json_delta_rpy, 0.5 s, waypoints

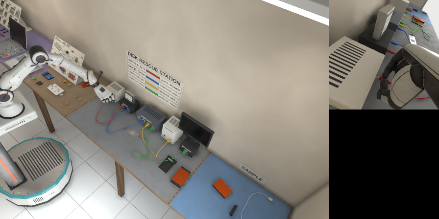R 737 -233 32, 26 4 -97, 13 -99 -1, 0, tips 24 53 154, 26 78 157, 9 64 88, -14 61 79, -32 59 72. Base. Camera -64 -1500 1550, 53 43 -73, 71 -70 11

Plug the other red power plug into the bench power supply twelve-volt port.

{"arm": {"position": {"x": 5.4, "y": 1.3, "z": 1.3}, "rotation": {"roll": 0.1, "pitch": 0.1, "yaw": 0.0}, "thumb": {"thumb_x": 4.1, "thumb_y": 12.0, "thumb_z": -6.0}, "index": {"index_x": 2.0, "index_y": -11.5, "index_z": -6.0}, "middle": {"middle_x": 0.0, "middle_y": 0.1, "middle_z": -0.3}, "ring": {"ring_x": -0.9, "ring_y": 0.7, "ring_z": -1.2}, "little": {"little_x": 0.7, "little_y": 0.9, "little_z": -0.5}}, "base": {"forward": -0.2, "left": 0.0, "turn_left": 0.0}}
